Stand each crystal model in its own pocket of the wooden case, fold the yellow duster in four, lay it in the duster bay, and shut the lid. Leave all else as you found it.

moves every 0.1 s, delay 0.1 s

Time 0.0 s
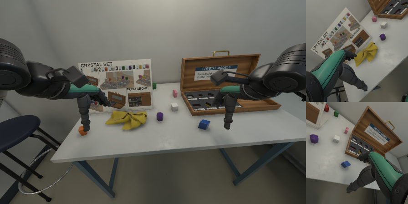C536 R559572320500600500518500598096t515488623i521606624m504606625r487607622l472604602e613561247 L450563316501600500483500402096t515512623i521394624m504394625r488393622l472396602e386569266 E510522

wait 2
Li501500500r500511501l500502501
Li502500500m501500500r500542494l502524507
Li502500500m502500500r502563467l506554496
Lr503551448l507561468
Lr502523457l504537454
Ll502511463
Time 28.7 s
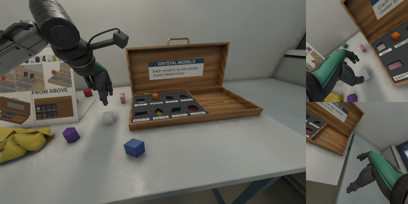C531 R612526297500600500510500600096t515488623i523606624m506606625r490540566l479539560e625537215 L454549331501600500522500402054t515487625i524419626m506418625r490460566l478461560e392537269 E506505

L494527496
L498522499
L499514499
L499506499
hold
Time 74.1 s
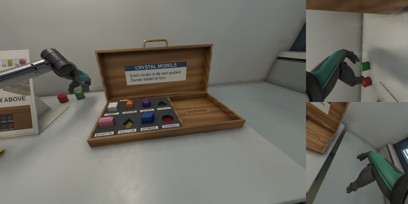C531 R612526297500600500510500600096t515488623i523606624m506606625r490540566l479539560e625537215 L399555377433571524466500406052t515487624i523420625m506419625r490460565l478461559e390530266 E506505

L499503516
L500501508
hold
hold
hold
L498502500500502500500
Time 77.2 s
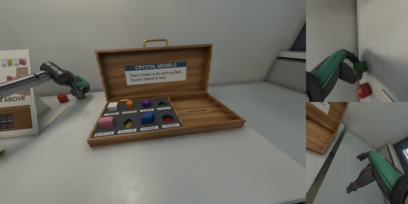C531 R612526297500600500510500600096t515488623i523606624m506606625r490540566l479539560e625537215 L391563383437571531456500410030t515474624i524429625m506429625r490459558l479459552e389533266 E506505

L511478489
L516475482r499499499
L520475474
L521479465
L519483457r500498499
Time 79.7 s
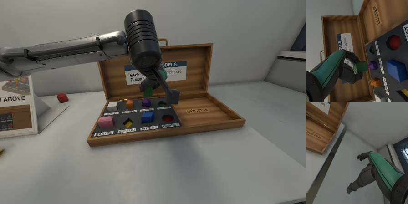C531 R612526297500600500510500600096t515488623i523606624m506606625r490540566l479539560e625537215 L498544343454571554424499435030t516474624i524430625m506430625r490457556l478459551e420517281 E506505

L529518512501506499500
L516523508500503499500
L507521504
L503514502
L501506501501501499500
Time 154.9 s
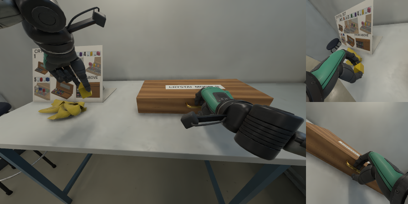C531 R541560329506580560508440580019t515529625i524565625m506562624r490540566l478539559e612557246 L440536333506598518577507436023t516471624i524434625m507433625r490457556l478458551e391515261 E506505

Ri500495500m500497501
R500500501499500500500t500506500i500495500m500496501
R500499500t500505500i500495500m500496501
Rt500505500i500495500m500495500
Rt500505500i500494500m500494500
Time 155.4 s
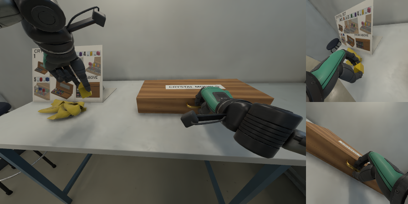C531 R541560330506581559508441580003t515538625i524557626m506556626r490540566l478539559e612557246 L440536333506598518577507436023t516471624i524433625m506433625r490457556l478458551e391515260 E506505

Rt500505500i500494500m500495500
Rt500503499i500499499m500499499
Rt500507497i499497498m500498498r500500498l501500499
Rt501511495i498495497m500496497r500500497l501500497
hold
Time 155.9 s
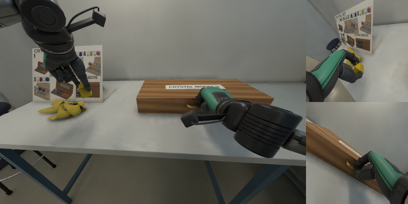C531 R541561330506581559508441580000t515541624i524554625m506553625r490540564l479539558e612557246 L440536333506598518577507436023t516471624i524433625m506433625r490457556l478458551e391515260 E506505

Ri499495498m500495497r500500497l501500497
Rt501509497i499495498r500500497
Rm499496498l500500498
Rr500500497l500500498
R500495498501500500500
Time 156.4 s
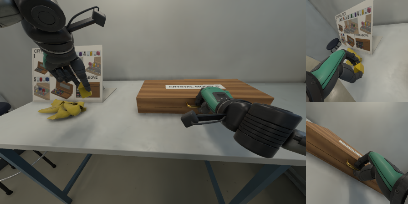C531 R541561330506581559508441580000t515542624i523553625m506552625r490540560l479539554e612557246 L440536333506598518577507436023t516471624i524433625m506433625r490457556l478458551e391515260 E506505

R500491499502500500500r500501497l500501498
R500487499504500499500
R500482500
R500476502502500500500i499494498r500501498l500501499
R500469505
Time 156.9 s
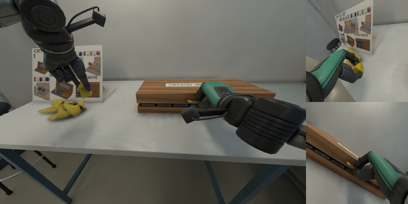C531 R541553331506578562508438578000t515542623i523554625m506552625r490541557l478541552e611555247 L440536333506598518577507436023t516471624i524433625m506433625r490457556l478458551e391515260 E506505

R500463509
R501458513499500500500r499501499l500501499e491482515
R502456518498500500500e489479517
R502454522498500500500e486479519
R502455526e483480519
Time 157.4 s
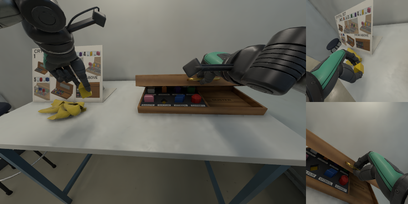C531 R542533340506580560508440580000t515543623i524553625m506551624r490542556l478542551e606546256 L440536333506598518577507436023t516471624i524433625m506433625r490457556l478458551e391515260 E506505

R503456530499500500500e481479519
R503458533498500500500e478479519
R503462535e477480518
R504465538499500500500e475479516
R504469540499500500500e472479516
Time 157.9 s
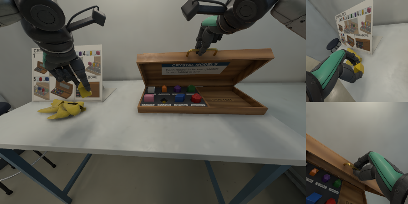C531 R544514359506583556508444583000t516542623i524553625m506551624r490542556l478542551e593535266 L440536333506598518577507436023t516471624i524433625m506433625r490457556l478458551e390515260 E506505

R504472542500500500500e470479514
R504477541500500500500e468481513
R504482538500500500500e469480510
R503486530
R502489520501500500500
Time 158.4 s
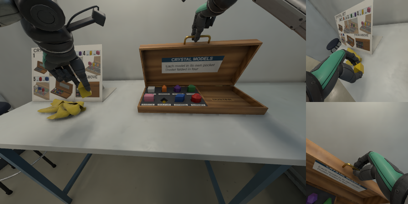C531 R546505380505585552508447585000t516542624i524553625m506551625r490542556l478542551e577524272 L440535333506598518577507436023t516471624i524433625m506433625r490457556l478458551e391514260 E506505

R501492510
R501493502
hold
Rt499510496r500501500 Li498510497m500509496
hold
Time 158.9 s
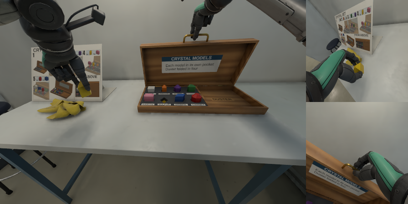C531 R546505383505585553508447584000t516541624i524553625m506551625r490542556l478542551e573523273 L440535333506598518577507436023t516471624i524433625m506433625r490457556l478458551e391514260 E506505

R500495497 B502500500
B507500500
B513500500
Rt500512496i499497499m500498499 B520500500
B524500500
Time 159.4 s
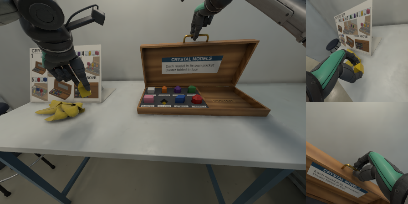C531 R546504383505584553508446584000t515539624i523552625m506551625r490543556l478542551e574523272 L440535333506598518577507436023t516471624i523433625m506434624r490457556l478458551e390515259 E506505

B526500500
B526500500
B524500500
B519500500
Lt501480493m500509497 B513500500
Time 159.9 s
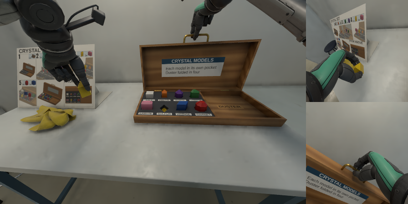C531 R546505383505585553508447584000t515540624i523553625m506552625r490543556l478542551e574523272 L440536333506598517577507436023t516471624i523433625m506434624r490457556l478458551e391514259 E506505

B506500500
hold
hold
R500496498
R500497501499500500500
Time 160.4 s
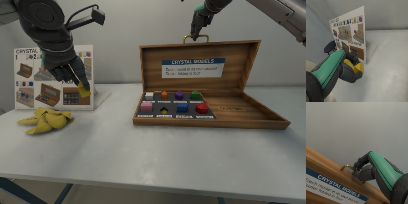C531 R546504383505584553508446584000t515537625i523552625m506552625r490543556l478542551e574523273 L440535333506598518577507436023t516471624i523433625m507433625r490457556l478458551e391514260 E506505

R501497502
R501497502498500500500
R502496503
R502496503499501500500
R502496502499501500500
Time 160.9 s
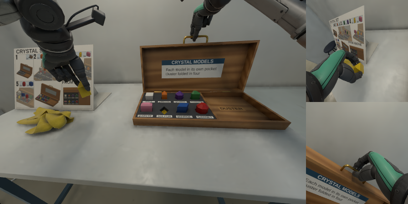C531 R547505386505586550509449586000t515537625i523552625m506552625r490543556l478542551e569521273 L440536333506598518577507436023t516471624i523433625m507433625r490457556l478458551e391514260 E506505

hold
R500496496501500500500
hold
hold
Rt498515495i500498499
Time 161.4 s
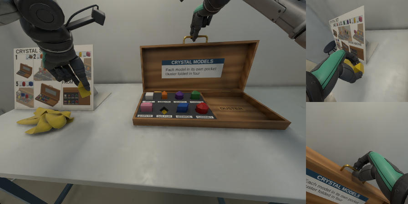C531 R547505386505586551509449586000t515537625i524553625m506552625r490543556l478542551e569521273 L440535333506598518577507436023t516471624i523433625m507433625r490457556l478458551e391514260 E506505

R501496498
hold
R500497498
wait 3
R500498498t499509497i499498499m500498499
Rt500502500i500499500m500499500
Rt500499500i500501500m500501500
Rt500498500i500501500m500501500
Ri500502500m500502500
Rt500498500i500503500m500503500
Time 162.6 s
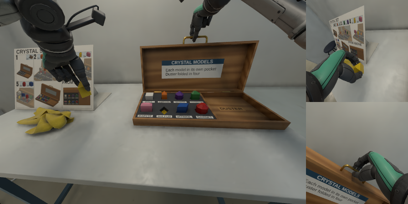C531 R547505386505586551509449585004t515535625i524555625m506554626r490543556l478542551e569521274 L440536333506598518577507436023t516471624i523433625m507433625r490457556l478458551e391515260 E506505

Rt500494499i500507500m500508499r500499502l500499501
Rt500492499i500510500m500510499r500497503l501497503
Rt500494499r500499505l500499504
Rt500498500r500499503l501499503
Ri500501500r500500502l501499506
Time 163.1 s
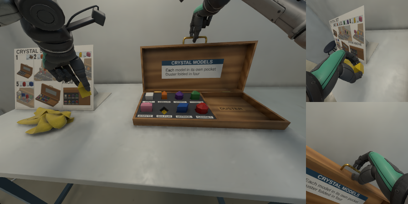C531 R547505386505586551509449586022t515528624i524565625m506565625r490541560l478540554e569521274 L440536333506598518577507436023t516471624i523433625m507433625r490457556l478458551e391515260 E506505

Rr500501504
Rr500501504
hold
Rr500500501
Rr500499501
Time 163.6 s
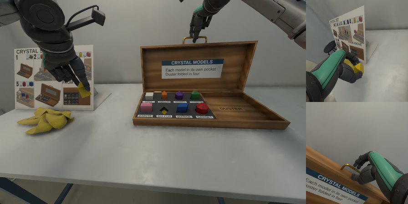C531 R547505386505586551509449586022t515528625i524566625m506566625r490541565l479539559e569521274 L440535333506598518577507436023t516471624i523433625m507433625r490457556l478458551e391515260 E506505

R501498499
R501497499r500499501
R501494498
R500490494
R500485489
R501482483499500500500
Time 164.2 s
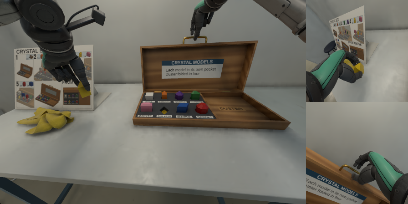C531 R547501384505586551509449586022t515528625i524566625m506566625r490540566l479539559e570519273 L440535333506598518577507436023t516471624i523433625m507433625r490457556l478458551e391515260 E506505

R503484475497500500500t500496500i500504500m500504500
R508493466495500501500t500490500i500509500m500509500
R513503460493500501500t500488500i500512500m500512500
R517511455491500501500t500491500
R517515452490499501500e536512486
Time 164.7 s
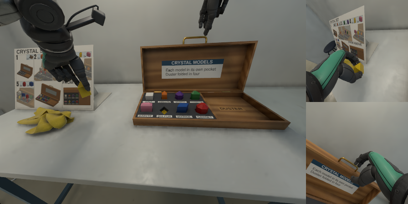C531 R551499367505590544509456589042t515518625i524576625m506576625r490540566l479539559e579520270 L440535333506598518577507436023t516471624i523433625m507433625r490457556l478458551e391515260 E506505

R519519451490499501500e536512484
R520522450489500501500e535514481 Lt500481494i500509498
R522526450489500501500
R524527449489500501500
R525530448488500501500
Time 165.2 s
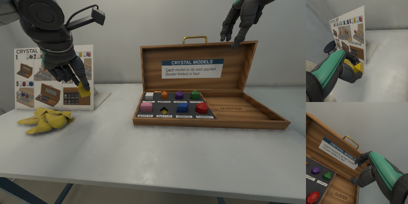C531 R563512337502596526510473596047t515516625i524578625m506578625r490540566l479539559e602531258 L440535333506598518577507436023t515471624i524433625m507433625r490457556l478458551e391515260 E506505

R524530448488499501500
R524531448488499501500
R524530449488500501500
R523529452489500501500e525510459
R520525458490500501500e522506458
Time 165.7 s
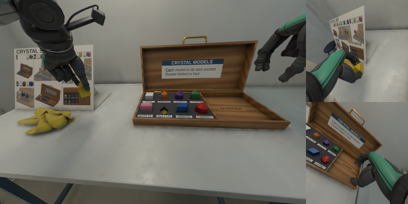C531 R575528309501600508510492599047t515516625i524578625m506578625r490540566l479539559e618540239 L440535333506598518577507436023t515471624i524433625m507433625r490457556l478458551e391515260 E506505

R515518468492500501500 Lt502481494
R509511480495500501500
R504506491
hold
hold
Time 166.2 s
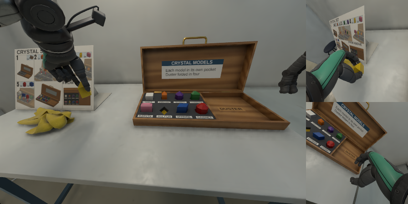C531 R580534299500600500510500600047t515516625i524578625m506578625r490540566l479539559e622541228 L440536333506598518577507436023t515471624i524433625m507433625r490457556l478458551e391515260 E506505

L509500500
L520502500
L535504500
L548505501
L557506501t503480493m499510496e539488525
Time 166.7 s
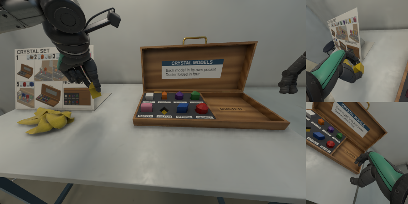C531 R580534299500600500510500600047t515516625i524578625m506578625r490540566l479539559e622541229 L451537333506598518577507436023t515471624i524433625m507433625r490457556l478458551e396513265 E506505

L561507501e545486523
R500499500 L562506501e549489522
L563506501e553484515
L562507501501500500500e555486511
L560508500e554495510
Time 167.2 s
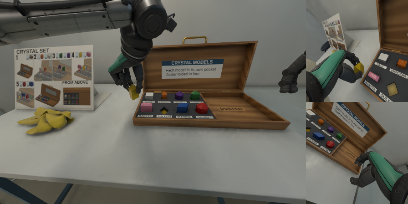C531 R579534299500600500510500600047t515516625i524578625m506578625r490540566l479539559e622541229 L488541334505598518577507437023t516471624i524433625m506433625r490457556l478458551e427504277 E506505

L552512501e548502509
L541516501e539506507
L526521500e524509506
L514523500e512511506
L507518500e504508504
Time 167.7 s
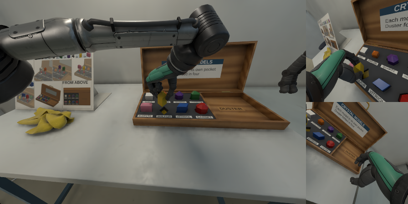C531 R579534299500600500510500600047t515516625i524578625m506578625r490540566l479539559e622541229 L508551334505598518577507437023t516471624i524433625m506433625r490457556l478458551e445508281 E506505

L503513500e502504502
hold
L500501499
hold
hold
hold
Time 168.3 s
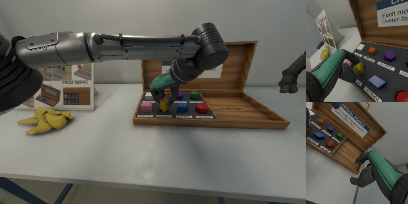C531 R579534299500600500510500600047t515516625i524578625m506578625r490540566l479539559e622541229 L509555334506598518577507437023t516471624i524433625m506433625r490457556l478458551e446509282 E506505

L499501500500501500500
L499503501500502500500
L499504501t501481494i499510497
L499504500500501500500
L500504500
L500505500
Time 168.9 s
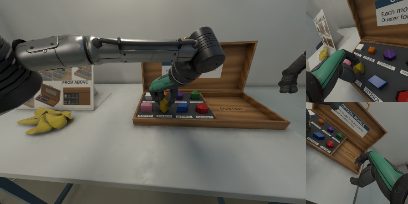C531 R579534299500600500510500600047t515516625i524578625m506578625r490540566l479539559e622541229 L509557335506598518576507435023t516471624i524433625m506433625r490457556l478458551e444510282 E506505

L500505499
L500504499
L500504500
L500505500
L500504499
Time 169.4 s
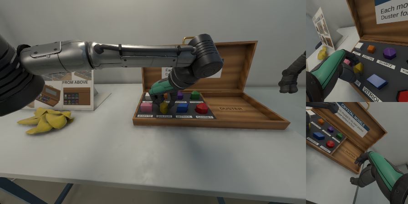C531 R579534299500600500510500600047t515516625i524578625m506578625r490540566l479539559e622541229 L509559335506598518576507435023t516471624i524434625m506433625r490457556l478458551e444511283 E506505

L500503499
hold
hold
Lt501485496i499507499m499507498
Lt500495499i500502499m500502499
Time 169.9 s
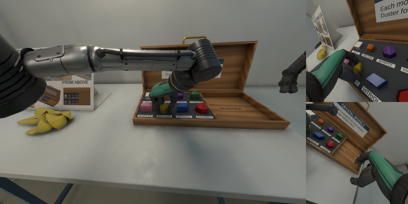C531 R579534299500600500510500600047t515516625i524578625m506578625r490540566l479539559e622541229 L509561335506598518576507435023t516471624i524433625m506433625r490457556l478458551e444511283 E506505

Lt500501500i500499500m500499500
L500500500t500501500i500499500m500499500
Lt500502500i500498500m500498500
Lt500502500i500498500m500498500
Lt500507500i500495500m500495500r500501501l500501501
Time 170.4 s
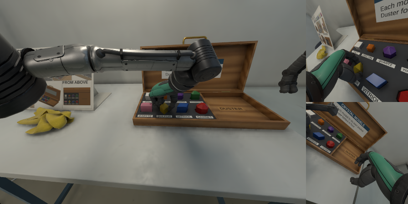C531 R579534299500600500510500600047t515516625i524578625m506578625r490540566l479539559e622541229 L509561335506598518576507435028t516474624i524431625m506431625r490457556l478458551e444512283 E506505

Lm500495500r500503503
Lr500502506l501502505
Lt499502500l501501504
Lr500500503
Lr500500502l501501503
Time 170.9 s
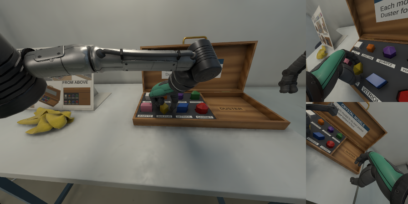C531 R579534299500600500510500600047t515516625i524578625m506578625r490540566l479539559e622541229 L509561335506598518576507435039t516480624i524426625m506426625r490460561l479460555e444512283 E506505

Lr500500502
Lr500500502l500501503
Li499499500r500500502
L500498500r500500502
L500494499l500499501
L500483499
L499473500
